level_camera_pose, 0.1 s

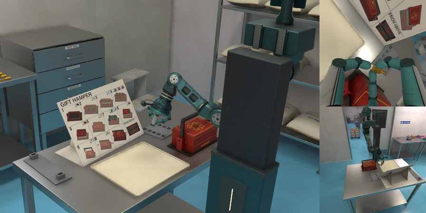R 7 814 1688, -27 89 36, 35 -26 90, 14, tips 0 -13 134, 14 8 135, -14 8 135. Base. Camera 936, 2 40 92, 100 -4 0
R502704672473589536535474590014t500500500i500500500m500500500 B500500500

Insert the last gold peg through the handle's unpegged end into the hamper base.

R507708660488596526549483586000i498499499m503499498
